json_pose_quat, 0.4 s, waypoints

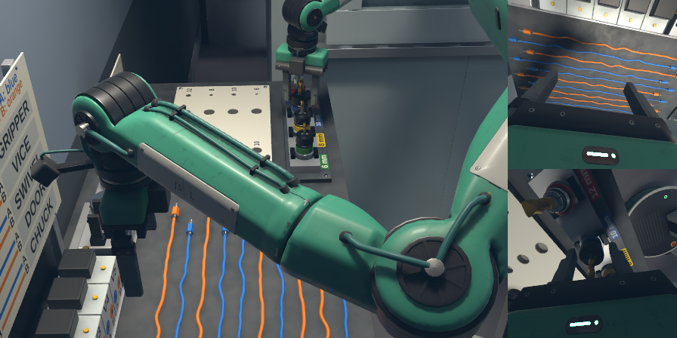R 377 -417 938, 1 1 -100, -94 34 0, 53. L 619 296 1117, 0 0 -100, 0 -100 0, 110. Base. Camera 456 890 1676, 2 -81 -59, -100 -1 -2
{"right": {"position": [0.377, -0.417, 0.938], "rotation": [0.005, -0.576, 0.818, 0.002], "gripper": 0.053}, "left": {"position": [0.619, 0.296, 1.117], "rotation": [0.000, -1.000, 0.000, 0.001], "gripper": 0.110}, "base": [0.000, 0.000, 0.000]}

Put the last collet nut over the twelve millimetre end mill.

{"right": {"position": [0.392, -0.415, 1.003], "rotation": [0.004, -0.762, 0.648, 0.003]}, "left": {"position": [0.619, 0.296, 1.118]}}
